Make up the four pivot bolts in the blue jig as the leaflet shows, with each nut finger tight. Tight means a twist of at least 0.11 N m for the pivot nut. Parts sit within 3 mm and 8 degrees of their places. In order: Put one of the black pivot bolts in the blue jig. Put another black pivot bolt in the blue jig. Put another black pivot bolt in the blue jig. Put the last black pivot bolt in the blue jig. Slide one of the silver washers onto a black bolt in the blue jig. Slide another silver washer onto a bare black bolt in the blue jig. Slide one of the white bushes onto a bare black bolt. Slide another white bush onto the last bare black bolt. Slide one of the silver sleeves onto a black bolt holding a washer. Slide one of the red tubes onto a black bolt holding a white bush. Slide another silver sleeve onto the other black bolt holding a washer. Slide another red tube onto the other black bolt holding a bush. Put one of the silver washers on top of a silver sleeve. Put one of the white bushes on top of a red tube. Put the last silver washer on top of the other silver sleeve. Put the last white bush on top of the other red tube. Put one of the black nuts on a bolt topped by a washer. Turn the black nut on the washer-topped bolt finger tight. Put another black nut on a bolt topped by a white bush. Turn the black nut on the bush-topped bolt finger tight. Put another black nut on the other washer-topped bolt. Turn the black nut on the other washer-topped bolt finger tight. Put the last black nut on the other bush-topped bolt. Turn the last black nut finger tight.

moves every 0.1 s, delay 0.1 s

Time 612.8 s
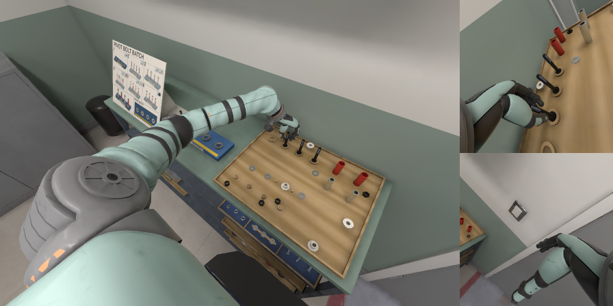C551 R627519247500600500565500576080t513490603i518589604m503590605e611518169 L548631377501600500400501491010t512471605i520448605m505449605e460585343 E540547

Lt500495500i500504500m500505500
Lt500495500i500504500m500505500
Lt500500499i500505500m500500499
Lt500498499i500502500m500501499
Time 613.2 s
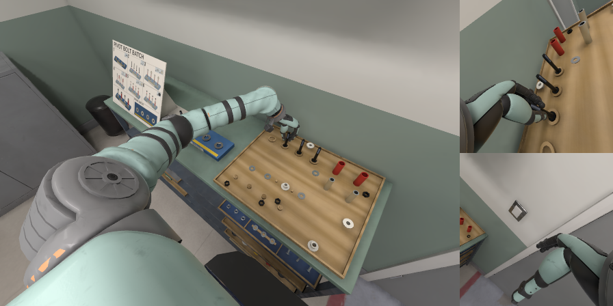C551 R627519247500600500565500576080t513490603i518589604m503590605e611518169 L548631377501600500400501491003t513468605i521452606m505453606e460585343 E540547

Lt501493498i499501499m500502499
Lt501491497m500504499
Lt501493498m500503499
Li499502499
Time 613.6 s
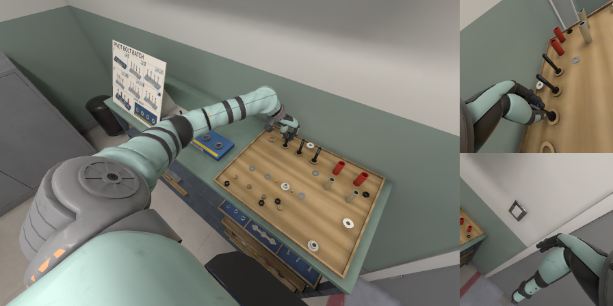C551 R627519247500600500565500576080t513490603i518589604m503590605e611518169 L548632377501600500400501491002t513466604i520451605m506453605e460585343 E540547

Lt500495499i499503499
hold
hold
hold
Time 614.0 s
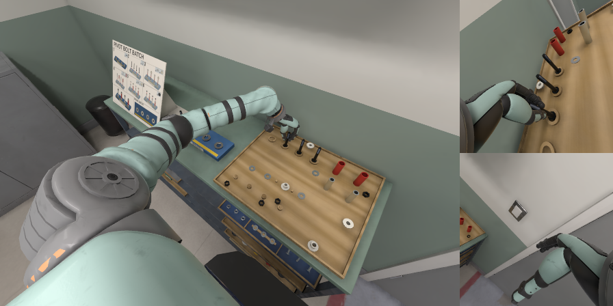C551 R627519247500600500565500576080t513490603i518589604m503590605e611518169 L548632377501600500400501491002t513467605i520452605m506453605e460585343 E540547

hold
hold
hold
Lt501495498
Lm500502499
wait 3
L499495500
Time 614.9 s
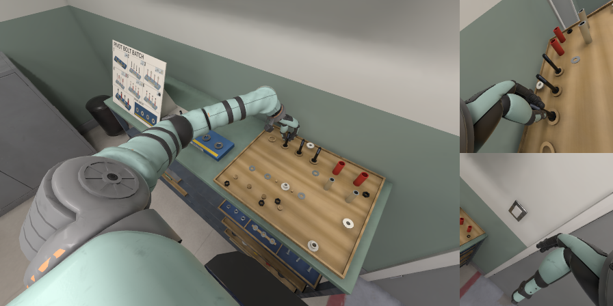C551 R627519247500600500565500576080t513490603i518589604m503590605e611518169 L548632377501600500400501491002t513467604i520452605m506452605e460585343 E540547

L498490500
L493483500
L486478502
L473476506
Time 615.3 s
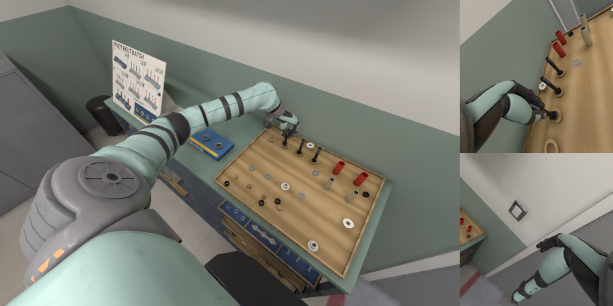C551 R627519247500600500565500576080t513490603i518589604m503590605e610518169 L545625377501600500400501491002t513467604i520452605m506452605e456582345 E540547

L461477510
L455481511
L453484511
L454485511499500501500
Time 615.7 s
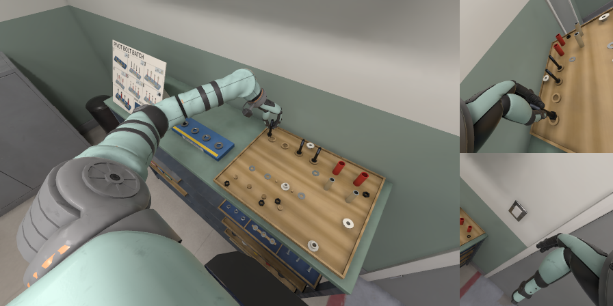C551 R627519247500600500565500576080t513490603i518589604m503590605e611518169 L527617382501600501400501491002t513467604i520452605m506453605e441576345 E540547

L454487511
L453489511
L452490511
L452490511500500500500
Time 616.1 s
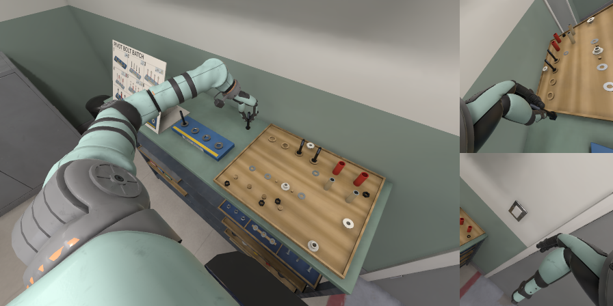C551 R627519247500600500565500576080t513490603i518589604m503590605e611518169 L506612388500600500400500491002t513467604i520452605m506453605e426570342 E540547

L453491511
L453493511
L452494511
L453495511
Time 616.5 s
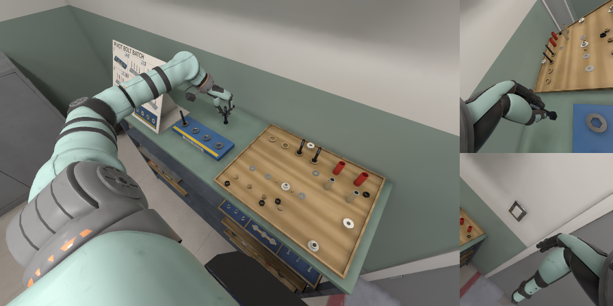C551 R627519247500600500565500576080t513490603i518589604m503590605e611518169 L485610393501600500400501491002t513467604i520452605m506453605e416565337 E540547

L453496511
L452498511
L454501510
L462506508
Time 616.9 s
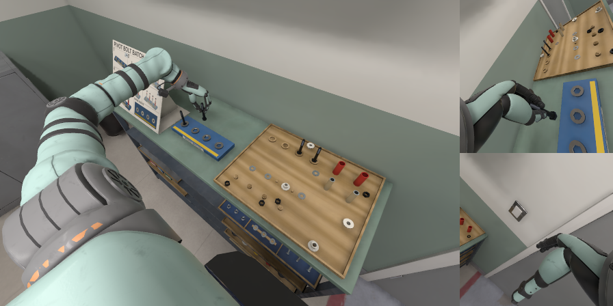C551 R627519247500600500565500576080t513490603i518589604m503590605e611518169 L465609399501600500400501491002t513467604i520452605m506453605e410563334 E540547

L471509506
L483510503
L494508501
L499504499
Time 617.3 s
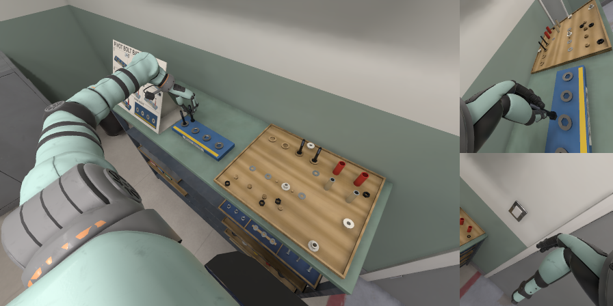C551 R627519247500600500565500576080t513490603i518589604m503590605e611518169 L456614401501600500400501491002t513467604i520452605m506453605e410565333 E540547

hold
hold
hold
hold
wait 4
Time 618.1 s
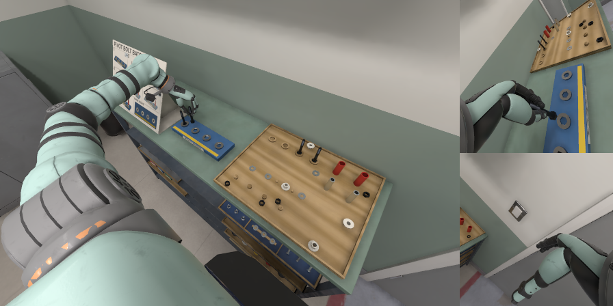C551 R627519247500600500565500576080t513490603i518589604m503590605e611518169 L456615401500600500400500491002t513467604i520452605m506453605e410565333 E540547

L500500499500500502500
L501502500499501503500
L502505500499502505500
L503507500499502506500
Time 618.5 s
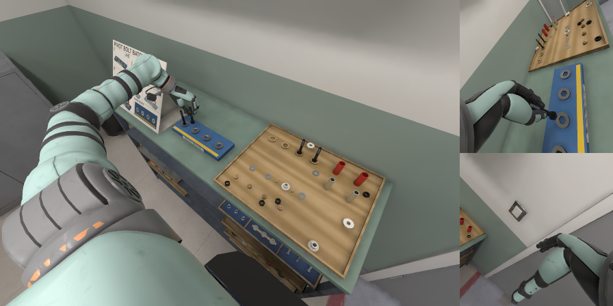C551 R627519247500600500565500576080t513490603i518589604m503590605e611518169 L457617401495600499400495492002t513467604i520452605m506453605e412566334 E540547

L504509500498502508500
L505511501497503509500
L504511501498503508500
L503508500498502507500
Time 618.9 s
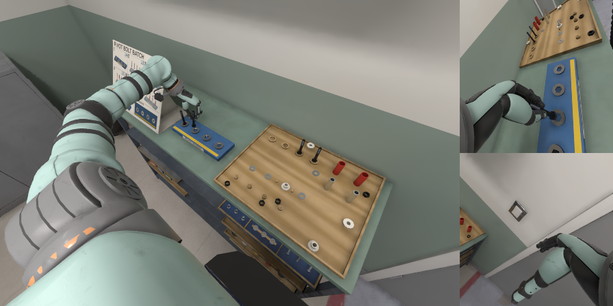C551 R627519247500600500565500576080t513490603i518589604m503590605e611518169 L458622402483598496402483497002t513467604i520452605m506453605e418568338 E540547

L502505499499501506500
L501503500500501504500
L501504499
L501504498
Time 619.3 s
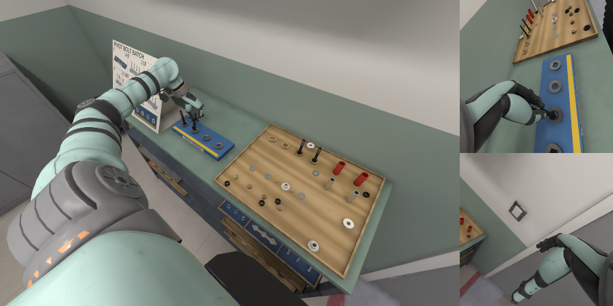C551 R627519247500600500565500576080t513490603i518589604m503590605e611518169 L459625402477597494403477499002t513467604i520452605m506453605e421569339 E540547

L500503499
L500501499
hold
L501499499500500500500
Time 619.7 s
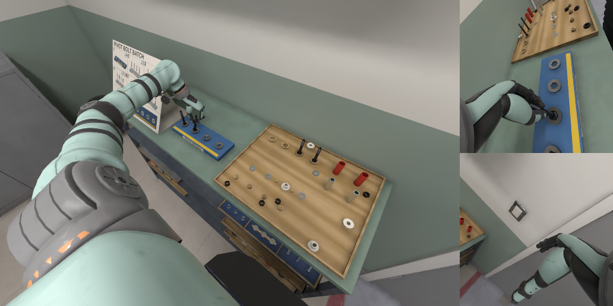C551 R627519247500600500565500576080t513490603i518589604m503590605e611518169 L459627402477597494403477499002t513467604i520452605m506453605e421569339 E540547

L502498500
L502498500500500499500
L499498499502500495500
L495499497503500491500
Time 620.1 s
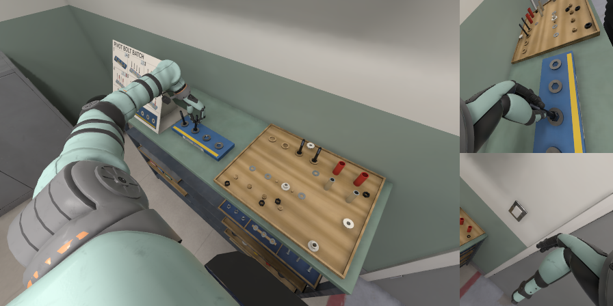C551 R627519247500600500565500576080t513490603i518589604m503590605e611518169 L459627402480598495402480498002t513467604i520452605m506452605e421570339 E540547

L493500496504500489500
L492500496505500487500
L492500496505500487500
L493501497504500489500
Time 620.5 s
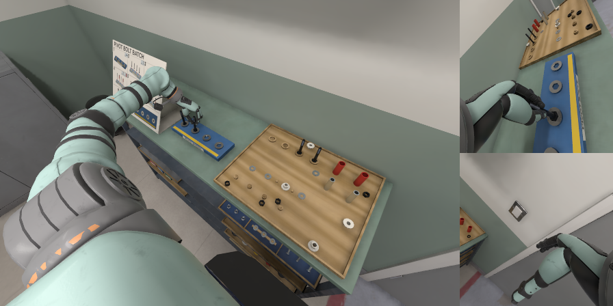C551 R627519247500600500565500576080t513490603i518589604m503590605e611518169 L457627401499600502400499498002t513467604i520452605m506453605e414573334 E540547

L496501498502500493500
L498500498
hold
hold
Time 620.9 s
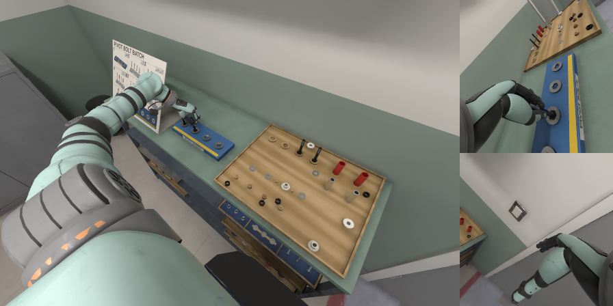C551 R627519247500600500565500576080t513490603i518589604m503590605e611518169 L456628401505600504400505498002t513467604i520452605m506453605e413575332 E540547

hold
Lt500498499i500501499m500501499
Lt500499500i500501500m500501500
Lt500501500i500499500m500499500
Lt500502500i500498500m500498500
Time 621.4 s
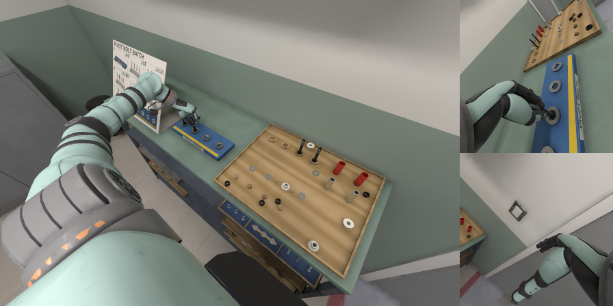C551 R627519247500600500565500576080t513490603i518589604m503590605e611518169 L456628401505600504400505498003t513468605i520451605m506452605e413574332 E540547

Lt500502500i500497500m500497500
Lt500503500i500497500m500497500
Lt500508500i500493500m500492500
Lt500508500i500495500m500494500
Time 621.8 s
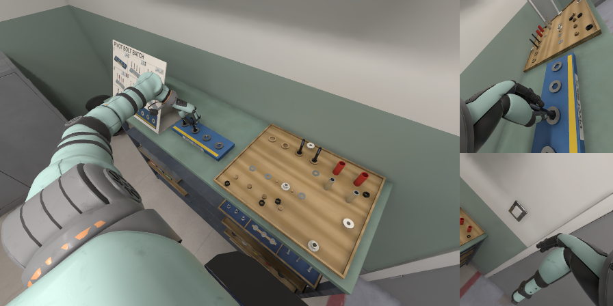C551 R627519247500600500565500576080t513490603i518589604m503590605e611518169 L456628401505600504400505498009t513470605i520448605m506449605e413574332 E540547

Li500497500
hold
hold
hold
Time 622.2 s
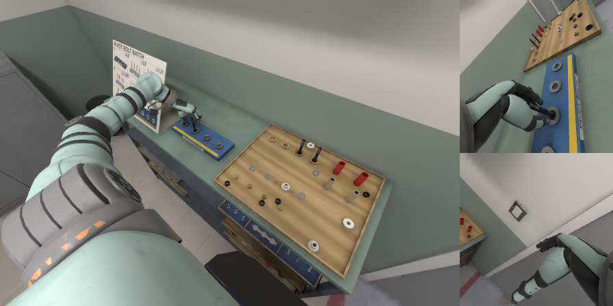C551 R627519247500600500565500576080t513490603i518589604m503590605e611518169 L456628401505600504400505498021t513477605i520444605m506444605e413574332 E540547

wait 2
L500492499
L500484499
L502473498
L506466497
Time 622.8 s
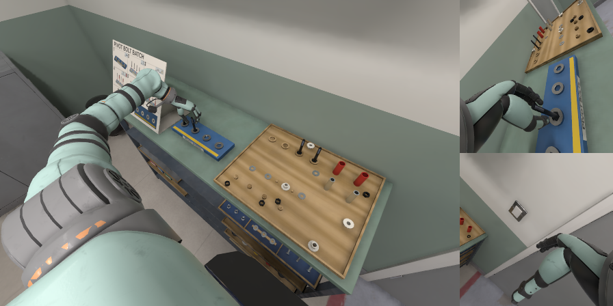C551 R627519247500600500565500576080t513490603i518589604m503590605e611518169 L456622401505600504400505498021t513477605i520444605m506444605e411571332 E540547

L522471492500501500500
L538480486
L546487484499501501500
L548491484
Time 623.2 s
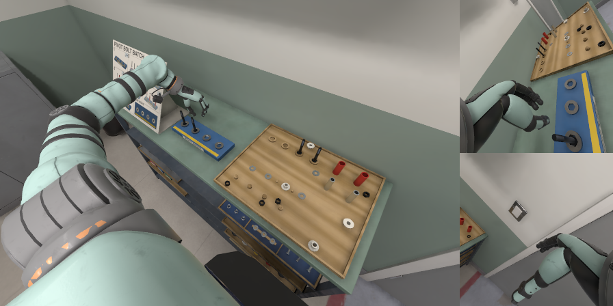C551 R627519247500600500565500576080t513490603i518589604m503590605e611518169 L471613396503600503400503499021t513477605i520444605m506444605e411567334 E540547

L548493484
L548495483500501500500
L548496483
L548497484499501499500
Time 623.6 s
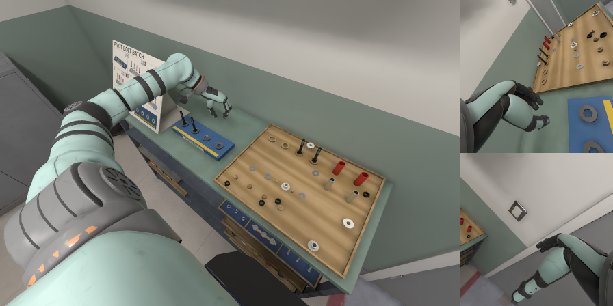C551 R627519247500600500565500576080t513490603i518589604m503590605e611518169 L492611389502600503400502500021t513477605i520444605m506444605e418568338 E540547

L548498484499501500500
L548498484500501500500
L548498484500501500500
L548498484500501500500
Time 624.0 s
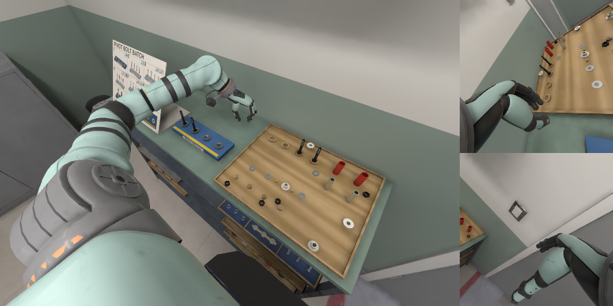C551 R627519247500600500565500576080t513490603i518589604m503590605e611518169 L514611382501600502400501501021t513477605i520444605m506444605e430572343 E540547

L547498483500501500500
L547498483500501500500
L547499484500501500500
L547499484
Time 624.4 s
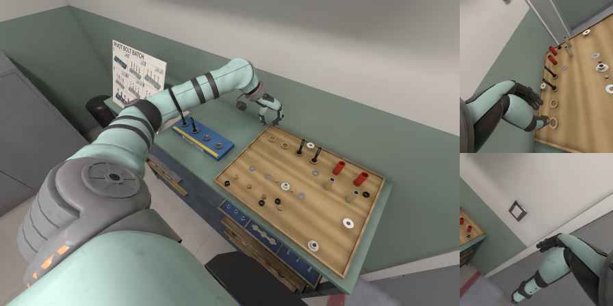C551 R627519247500600500565500576080t513490603i518589604m503590605e611518169 L535611375500600501400500503021t513477605i520444605m506444605e446575347 E540547

L547502485500501500500
L546505485
L538510487
L529513489500501499500
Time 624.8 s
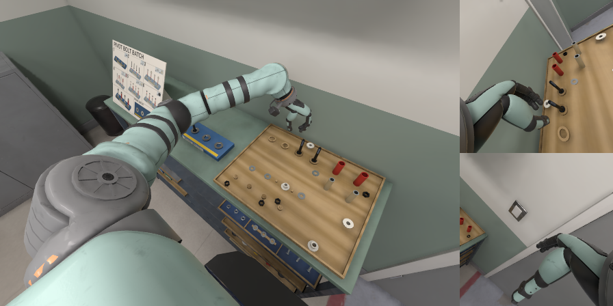C551 R627519247500600500565500576080t513490603i518589604m503590605e610518169 L555614369499600501400499504021t513477605i520444605m506444605e463577347 E540547

L516513493
L505510498500500500500
L500505500
hold
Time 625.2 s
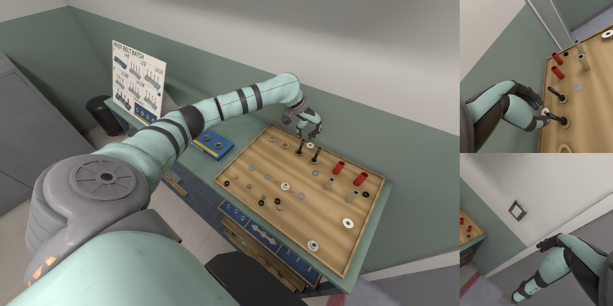C551 R627519247500600500565500576080t513490603i518589604m503590605e610518169 L560619367499600500400499505021t513477605i520444605m506444605e468579345 E540547

hold
hold
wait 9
L498504499
L497510499
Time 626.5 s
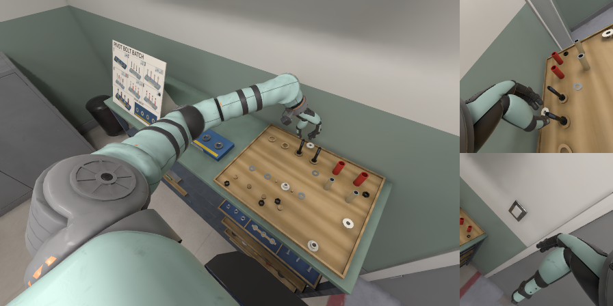C551 R627519247500600500565500576080t513490603i518589604m503590605e610518169 L560619367500600500400500505021t513477605i520444605m506444605e468580345 E540547

L498516500
L499520500
L499518499
L499515499
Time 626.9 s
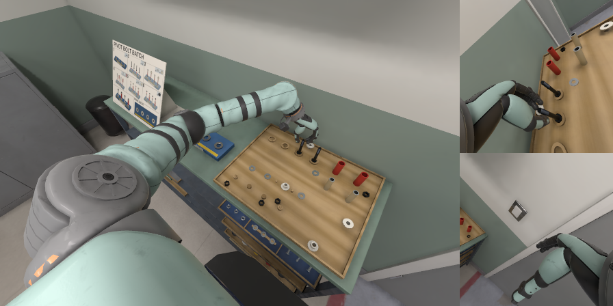C551 R627519247500600500565500576080t513490603i518589604m503590605e611518169 L559627367500600500400500505021t513477605i520444605m506444605e469584343 E540547

L499509500
L499504499
hold
hold
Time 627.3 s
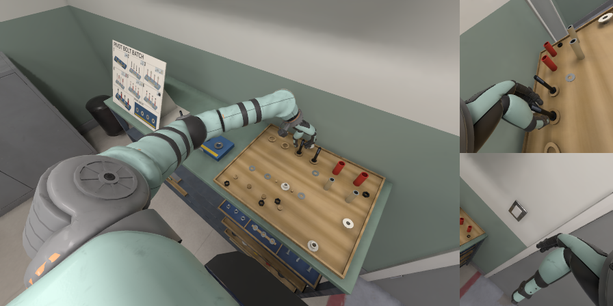C551 R627519247500600500565500576080t513490603i518589604m503590605e610518169 L559631367500600500400500505021t513477605i520444605m506444605e469585342 E540547

hold
Lt500494500i500505500m500505500
hold
Li500505500m500505500
Lt499495500i500505500m500505500
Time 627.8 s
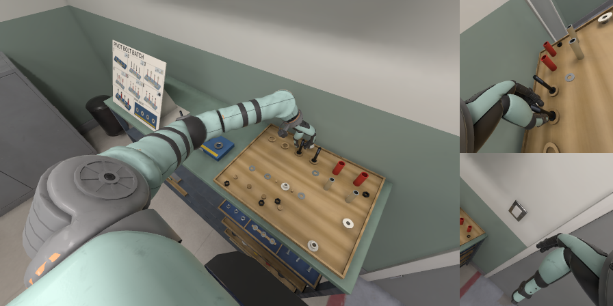C551 R627519247500600500565500576080t513490603i518589604m503590605e610518169 L559631367500600500400499505011t513472605i520448605m506448605e469585342 E540547

Lt499495500i500505500m500505500
Lt500495500i500505500m500505500
Lt500495500i500505500m500506500
Lt500500499i500505500m500500499
